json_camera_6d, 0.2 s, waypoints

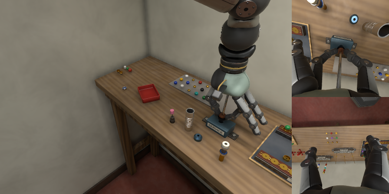R 435 173 30, 7 79 61, -67 -42 61, 126, tips 0 -75 145, 23 74 147, 0 74 147, -23 74 147. L 226 47 528, 10 80 59, -72 -35 60, 13, tips 0 18 145, 23 -96 135, 0 -14 146, -23 -97 134. Base. Camera 442, -7 -79 -61
{"right": {"position": [0.435, 0.173, 0.030], "rotation": [-0.737, 0.455, -0.499, -0.672, -0.416, 0.612], "gripper": 0.126, "thumb": [0.000, -0.075, 0.145], "index": [0.023, 0.074, 0.147], "middle": [0.000, 0.074, 0.147], "ring": [-0.023, 0.074, 0.147]}, "left": {"position": [0.226, 0.047, 0.528], "rotation": [-0.687, 0.484, -0.543, -0.720, -0.347, 0.601], "gripper": 0.013, "thumb": [0.000, 0.018, 0.145], "index": [0.023, -0.096, 0.135], "middle": [0.000, -0.014, 0.146], "ring": [-0.023, -0.097, 0.134]}, "base": [0.000, 0.000, 0.000]}

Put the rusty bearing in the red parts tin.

{"right": {"position": [0.435, 0.173, 0.030], "rotation": [-0.737, 0.455, -0.500, -0.672, -0.416, 0.612], "gripper": 0.126, "thumb": [0.000, -0.075, 0.145], "index": [0.023, 0.074, 0.147], "middle": [0.000, 0.074, 0.147], "ring": [-0.023, 0.074, 0.147]}, "left": {"position": [0.226, 0.045, 0.526], "rotation": [-0.687, 0.484, -0.543, -0.720, -0.347, 0.601], "gripper": 0.000, "thumb": [0.000, 0.010, 0.142], "index": [0.023, -0.089, 0.139], "middle": [0.000, -0.002, 0.142], "ring": [-0.023, -0.094, 0.136]}, "base": [0.000, 0.000, 0.000]}
